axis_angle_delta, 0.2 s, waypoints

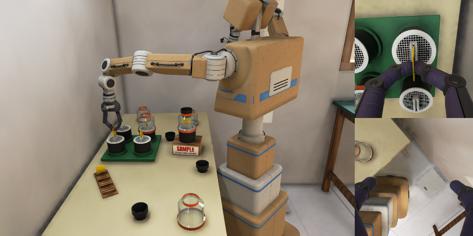R 390 -291 1126, 29 0 -96, 0 -100 1, 107, tips 0 -62 146, 0 61 147. L 470 511 915, -1 0 -100, 74 68 0, 0, tips 0 6 145, 0 -7 146. Base. Camera -622 1067 1431, 69 -62 -37, -68 -73 -4

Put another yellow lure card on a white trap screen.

right position: 0.0 0.0 0.0; gripper: 10.7; index: 0.0 0.0 0.0
left position: 0.0 0.0 -0.6; thumb: 0.0 -1.1 -0.5; index: 0.0 1.8 -0.9
base: 0.0 0.0 0.0
